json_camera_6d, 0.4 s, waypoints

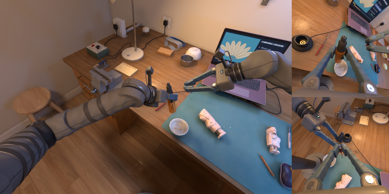R 172 -42 602, -73 22 65, 23 -82 53, 5. L 111 -2 665, 61 4 79, 79 10 -61, 31. Camera 663, 0 -65 -76
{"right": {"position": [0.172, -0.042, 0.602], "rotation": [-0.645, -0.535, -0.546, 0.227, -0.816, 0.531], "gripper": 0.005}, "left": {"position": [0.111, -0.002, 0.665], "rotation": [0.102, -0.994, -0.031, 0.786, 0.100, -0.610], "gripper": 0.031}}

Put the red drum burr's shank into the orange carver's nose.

{"right": {"position": [0.112, -0.099, 0.597], "rotation": [-0.426, -0.763, -0.487, 0.479, -0.647, 0.594], "gripper": 0.003}, "left": {"position": [0.111, -0.002, 0.665], "rotation": [0.102, -0.994, -0.031, 0.786, 0.100, -0.611], "gripper": 0.000}}
